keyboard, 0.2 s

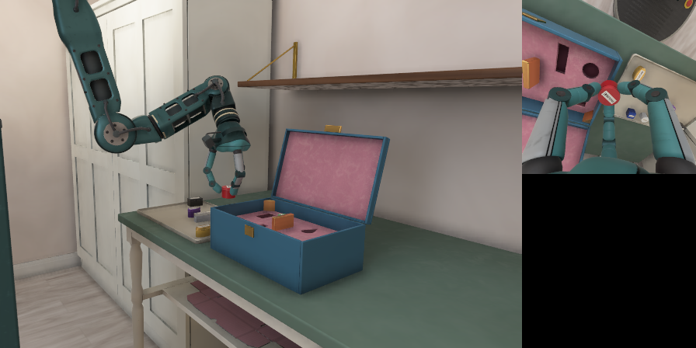R -75 201 973, -1 100 0, -53 -1 85, 29, tips 0 -23 152, 20 12 152, -20 11 152. Base. Camera 349, 0 17 99, 100 -2 0

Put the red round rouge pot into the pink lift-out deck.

> d20 f18 s22 e2 x15
